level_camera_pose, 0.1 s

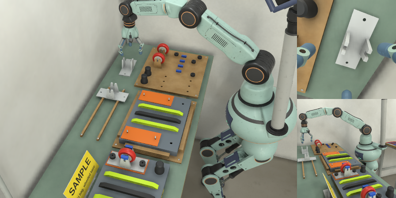R -88 962 1438, 2 100 0, -91 2 41, 99, tips 0 -58 147, 50 28 147, -50 29 147. Base. Camera 1074, 1 68 73, 100 -1 0
R478741609502600500409502541099t500500500i500500500m500500500 B500500500

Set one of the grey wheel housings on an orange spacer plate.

R470746610500600500403500525099
